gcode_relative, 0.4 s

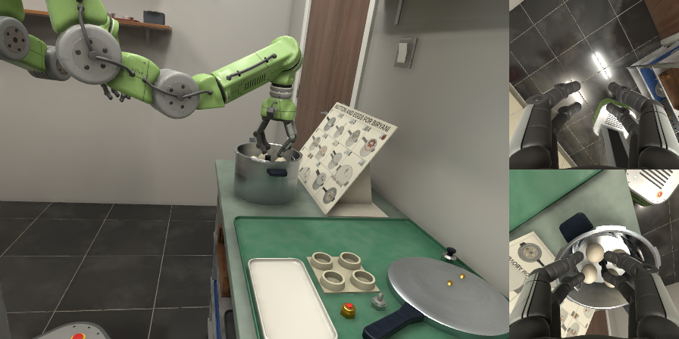R 564 -298 158, 7 6 -100, -45 89 2, 28, tips 19 -22 146, 18 22 146, -18 22 146, -18 -23 146. L 465 436 193, 19 7 -98, 33 -94 0, 40, tips 18 28 147, 18 -28 146, -18 -28 146, -18 28 146. Base. Camera -147 -869 409, 70 63 -33, 69 -72 10

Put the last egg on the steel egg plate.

T1 G91 G1 X2.5 Y3.8 Z-14.3 A0.2 B-1.5 C22.7 S32.7
T1 M100 (thumb) 0.0 -4.2 1.9
T1 M100 (index) 0.0 5.7 1.6
T1 M100 (middle) 0.0 5.7 1.7
T1 M100 (ring) 0.0 -4.9 1.7
T2 G91 G1 X0.0 Y0.0 Z0.0 A0.0 B0.0 C0.0 S40.2
